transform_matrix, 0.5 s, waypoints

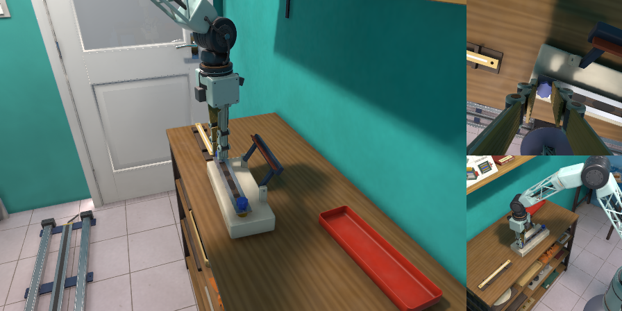R 760 264 108, 0 0 -100, 16 -99 0, 26. Camera 540 -580 613, 25 82 -52, 95 -31 -2
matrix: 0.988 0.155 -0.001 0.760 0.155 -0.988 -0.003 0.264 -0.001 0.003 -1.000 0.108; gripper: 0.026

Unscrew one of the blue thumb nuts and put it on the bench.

matrix: 0.998 0.056 0.000 0.760 0.056 -0.998 -0.003 0.264 0.000 0.003 -1.000 0.110; gripper: 0.037
